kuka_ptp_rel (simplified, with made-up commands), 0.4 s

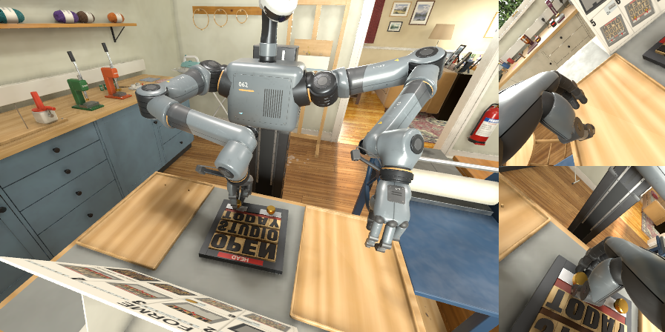R joints 80 33 -77 96 113 -91 -104, 442 15 47, 13 0 -99, -99 -4 -13, 20, tips 17 29 123, 25 65 124, 6 66 125, -13 40 64. L joints 45 113 -65 129 63 -34 52, 514 388 113, 0 0 -100, -100 1 0, 39, tips 16 -18 124, 26 -74 125, 6 -75 125, -13 -40 66. Torso joints 659. Base. Camera 945 201 538, -80 -23 -55, -29 96 2

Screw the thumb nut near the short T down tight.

R: PTP_REL {A1 -3.39, A2 10.21, A3 0.80, A4 9.32, A5 -2.16, A6 19.92, A7 35.39}
R: GRIP(4.9)
R: SET_middle({middle_x 0.0, middle_y -1.2, middle_z -0.6})
R: SET_ring({ring_x -0.1, ring_y 0.1, ring_z -4.6})
L: PTP_REL {A1 0.00, A2 0.07, A3 -0.01, A4 -0.02, A5 0.13, A6 0.09, A7 -0.12}
L: GRIP(39.1)
